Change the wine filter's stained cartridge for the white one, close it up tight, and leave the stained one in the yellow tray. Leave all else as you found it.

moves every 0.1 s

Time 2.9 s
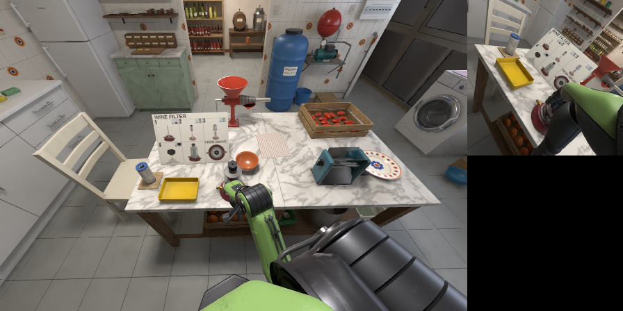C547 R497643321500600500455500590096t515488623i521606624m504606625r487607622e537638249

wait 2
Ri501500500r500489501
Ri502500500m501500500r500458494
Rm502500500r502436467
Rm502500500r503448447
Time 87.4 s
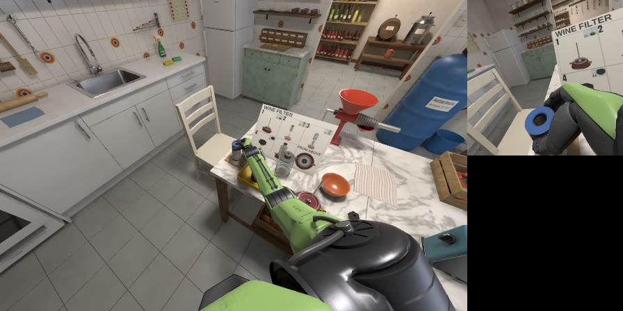C547 R503663420439564546561500580047t515516624i524577625m506578625r490540563e536619307

R500499500t503530493i499485498m499485496r500500497
R500494500t503529493
R500489499r500500497
R500483499
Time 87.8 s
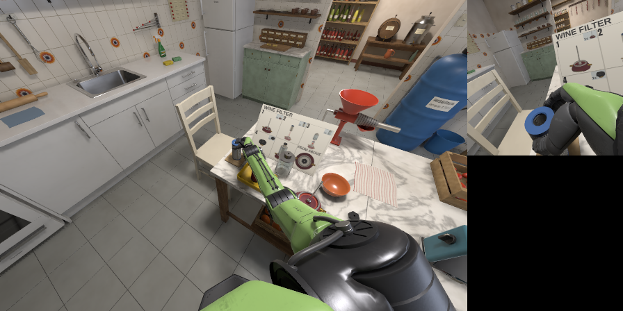C547 R504660420439564547561500579046t515516624i524577625m506577625r490540560e537620307

R500480499500501500500t502528494i498486498m500486497r500501497
R499479500t502526494i498487498
R499482500500501500500t502525495m500487497r500501498
R500489500t502524495i499488498m500488497r500501498
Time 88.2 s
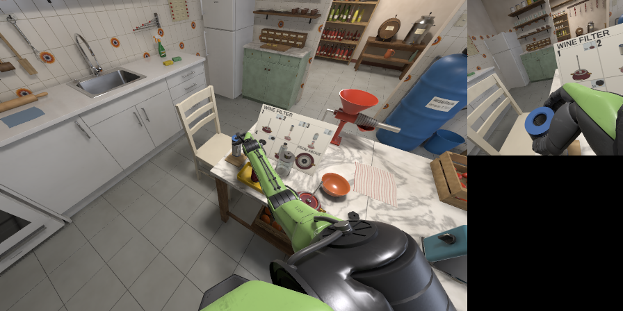C547 R504652420440564547562500579047t515515624i523577626m506577625r490542557e538620306

Rt502523496
Rt502522496i499489498m500489497r500501499
R499499500t502521496r500501499
R499497499i499490498
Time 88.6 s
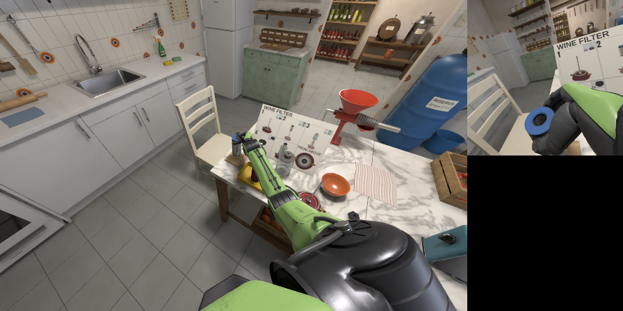C547 R504651420440564547562500579047t515515624i523577625m506577625r490543556e539620306

R499489495t502522495i499489498
R500478489501501501500t502524495i499488498m500488497
R500463481t502526495i499487498m500487497
R499453475500501500500t502528493i499486497m500486496
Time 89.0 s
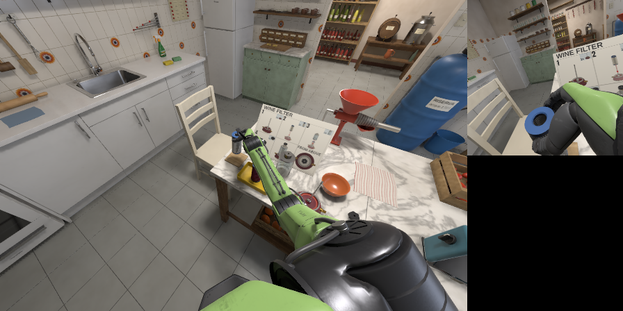C547 R504640414440563549563500578047t515515624i523576625m506577625r490543555e542622303

R498448471500502500500
R498447470500502500500
R498449469500502500500t502527494i499487498
R499453470500502500500
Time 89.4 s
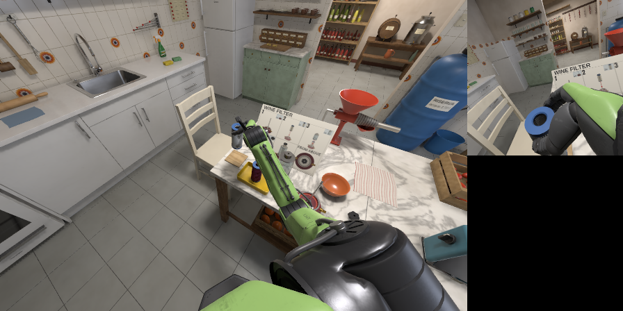C547 R504618401442563551565500576046t515515624i524576625m507577625r490543555e547623300

R499464476
R499475483499501499500t502525495i499488498m499488497
R499487491
Rt502524495i499489498
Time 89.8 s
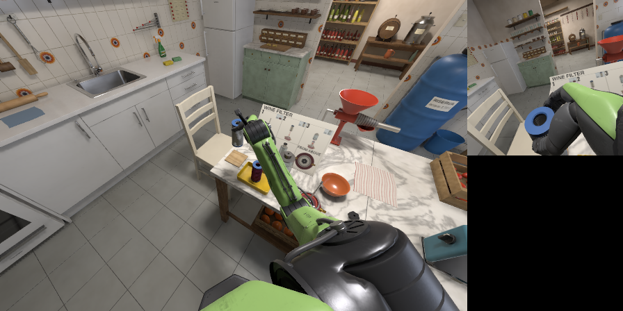C547 R504609395443564551566500575047t515515624i524576625m506577625r490543555e548623301

Rm500489497
R499500500t502523496
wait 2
Rt502525495m499488497 B497500495
B489500483
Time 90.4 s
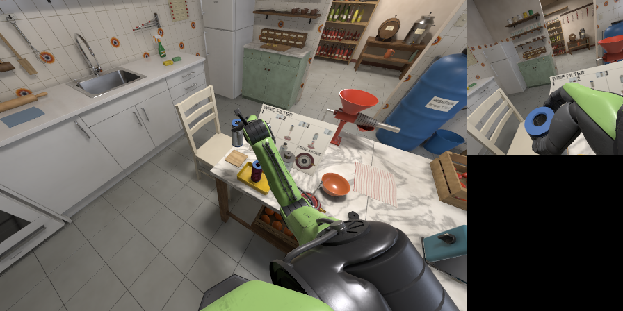C548 R504609395443564551566500575047t515515624i524576625m506577625r490543555e548623301

R501499499 B479501464
B469502447
R504497495t502526495i499488498 B463502437
R503498496 B461502436
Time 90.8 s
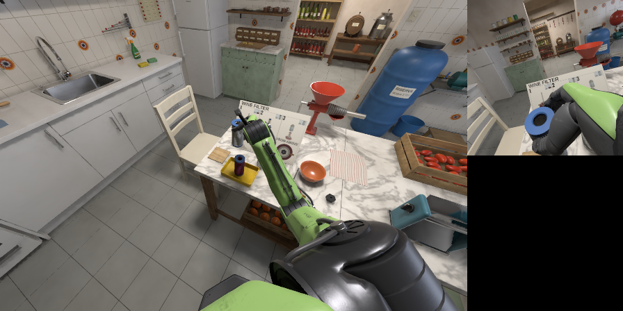C548 R504609395443564551566500575047t515515624i524576625m506577625r490543555e548623301

R500499499 B464502440
B470502450
B480501466
R498501502 B491501484
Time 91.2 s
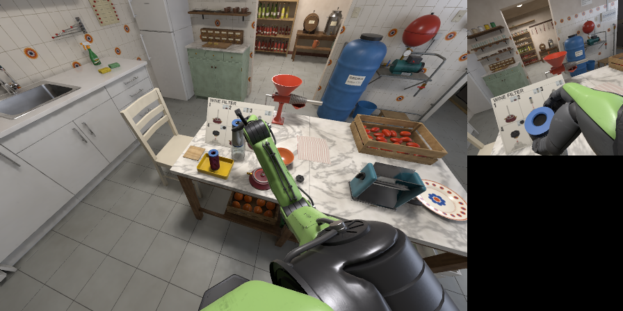C547 R504609396443564551567500575047t515515624i524576625m506577625r490543555e548623302

R497501502 B498500489
R496501503 B501500482
R499500501 B501500475
B500500482
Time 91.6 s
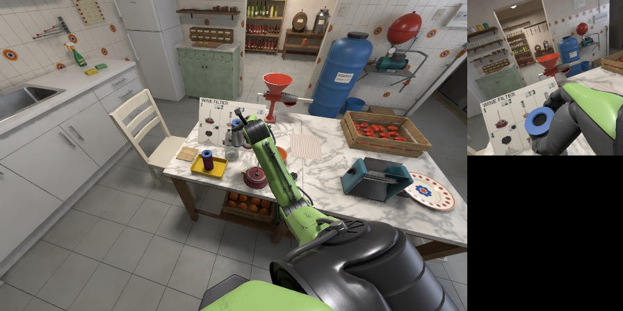C548 R504609395443564551566500575047t515515624i524576625m506577625r490543555e549622301

R502499498
hold
hold
hold
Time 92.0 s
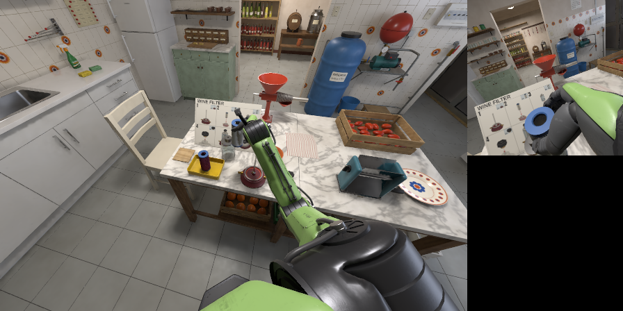C547 R504609395443564551566500575047t515515624i524576625m506577625r490543555e548623301

hold
hold
hold
hold
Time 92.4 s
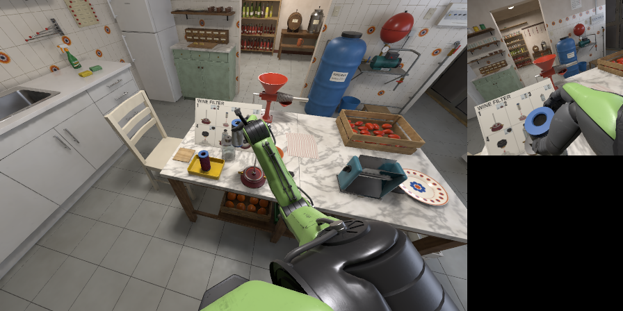C547 R504609395443564551566500575047t515515624i524576625m506577625r490543555e548623301

R507496496500502500500
R517492491501505500500
R528488484501508501500
R536486479500511500500
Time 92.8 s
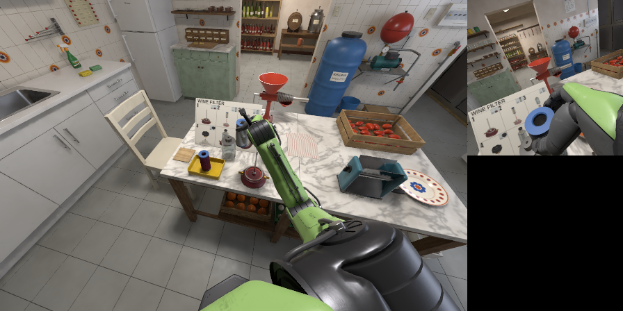C547 R511606392446564555571500570047t515515624i524576625m506577625r490543555e555622300

R539488477500512500500
R536494478500512500500
R526504484500508500500
R516510490
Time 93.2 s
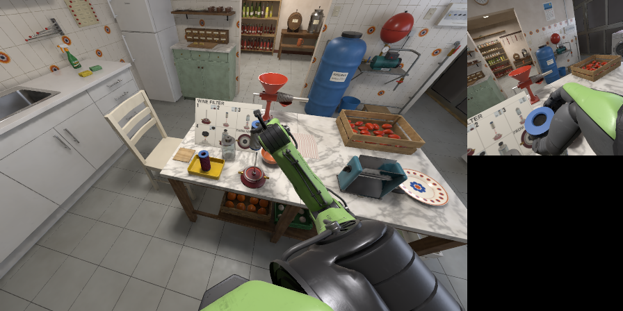C547 R525604384455563563581500559047t515515624i524576625m506577625r490543555e570617297

R507509496
R502503499499501500500
hold
hold
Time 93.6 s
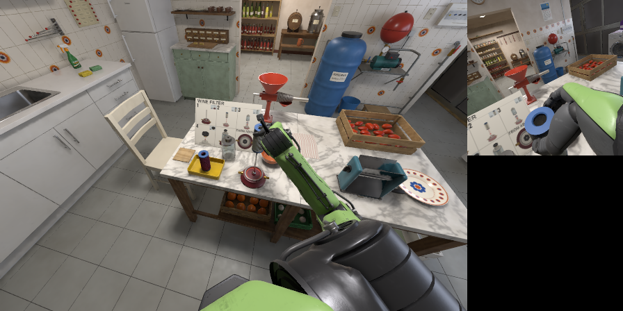C547 R527606383456564563582500557047t515515624i524576625m506577625r490543555e573617295

R499513500500498499500
R499526500500495499500
R500537501500493500500
R500543501500492500500
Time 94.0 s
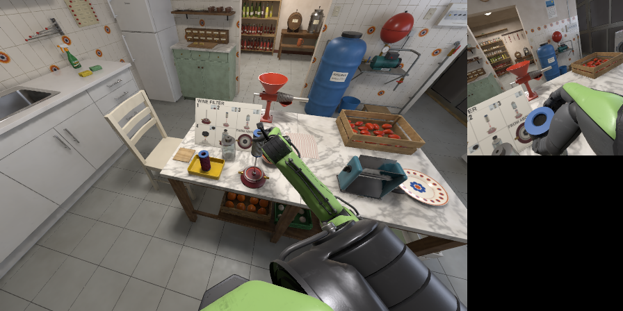C547 R527616383453564560578499562047t515515624i524576625m506577625r490543555e576618290

R500547500499492500500
R500547499500491500500
R500546500500491500500
R500545500500492500500
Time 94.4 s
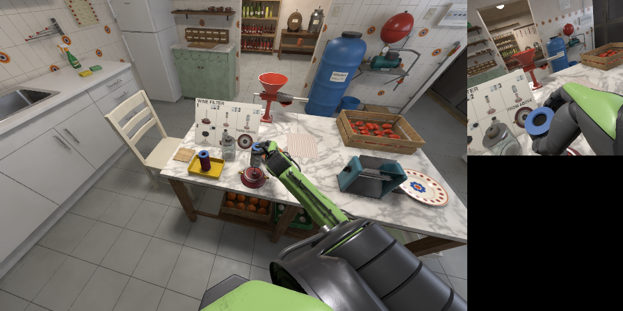C547 R527636383445565553570500572047t515515624i524576625m506577625r490543555e579621281

R500539499500493500500
R501531499500495500500
R500523500500497500500
R500518500500498500500
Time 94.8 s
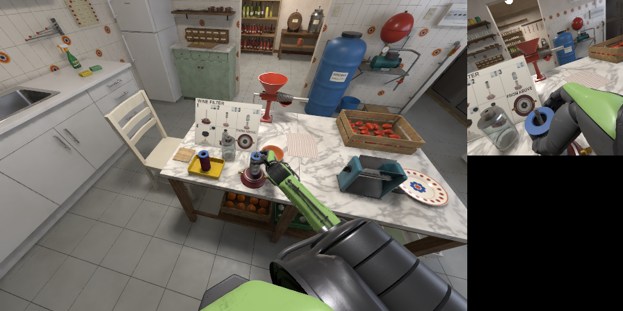C547 R527650383441565549564500577047t515515624i524576625m506577625r490543555e577623276

R500515500500498500500
R500514499
R500508499500499500500
R500502500
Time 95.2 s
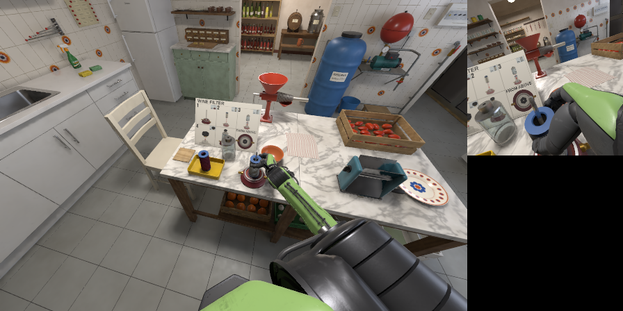C547 R527655383440564548562500578047t515515624i524576625m506577625r490543555e576624275

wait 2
Rt500520496i499491498m500491498
Rt500507500i500497500m500497500
Rt500499500i500501500m500501500
Rt500498500i500502500m500502500
Rt500497500i500503500m500503500
Rt500496500i500504500m500504500
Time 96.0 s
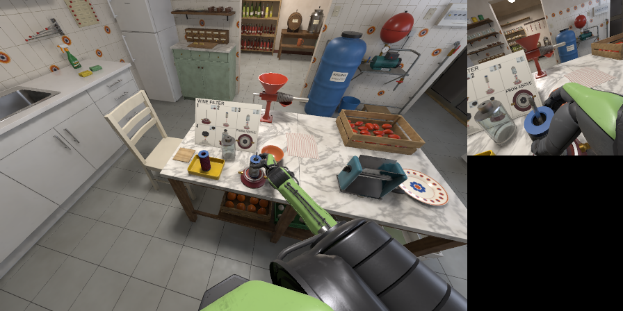C547 R527655383440564548562500578052t516512625i524579625m506579625r490543555e576624275

Rt500495500i500506500m500506500r500498504
Rt500497500r500499505
Rr500500507
Rr500499506
